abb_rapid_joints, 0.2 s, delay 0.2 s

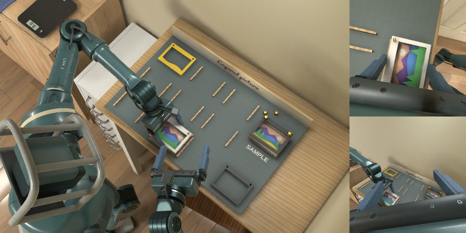R joints 67 29 -26 136 -112 78 10, 376 -17 1288, 51 82 -26, 84 -42 34, 110. L joints 83 69 -94 131 -101 56 4, 382 172 957, 23 -39 -89, -86 -51 0, 89. Torso joints 423. Base. Camera 286 -383 2379, 8 39 -92, 94 -32 -5
T_ROB_R: MoveAbsJ [67.0,29.0,-26.1,136.0,-111.6,77.9,9.7], vmax, fine, tool0;
T_ROB_R: g_MoveTo 110.0;
T_ROB_L: MoveAbsJ [82.8,68.5,-94.2,130.8,-100.9,56.3,4.3], vmax, fine, tool0;
T_ROB_L: g_MoveTo 89.2;
Set_torso [422.6];
Set_base [0.0,0.0,0.0];

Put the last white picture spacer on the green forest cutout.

T_ROB_L: g_MoveTo 102.2;
